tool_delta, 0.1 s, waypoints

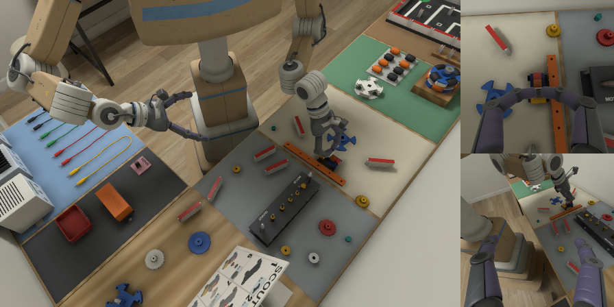R -145 626 506, 75 55 36, 34 16 -93, 126, tips 0 -74 146, 0 74 147. L 257 804 482, 36 85 -37, -71 0 -70, 5, tips 0 13 130, 0 -9 130. Base. Camera 865, -7 85 52, 100 8 0

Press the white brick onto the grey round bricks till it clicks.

R500500500500500500500 L498500502500501501495t500497500i500504500 B500500500
